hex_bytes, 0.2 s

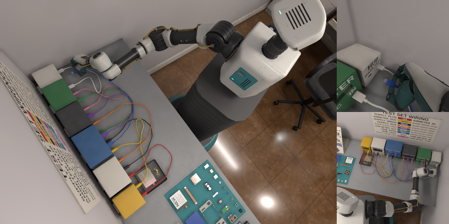R -289 1073 537, -34 91 -25, -64 -3 77, 4, tips 19 33 106, 19 59 108, 6 45 62, -10 43 55, -22 42 51. Base. Camera 1118, 18 94 30, 98 -18 0

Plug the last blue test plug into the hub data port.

8D280B8B67B17FB80EFFF80B8337DF8057D37DF800800800800800800800800800800800800
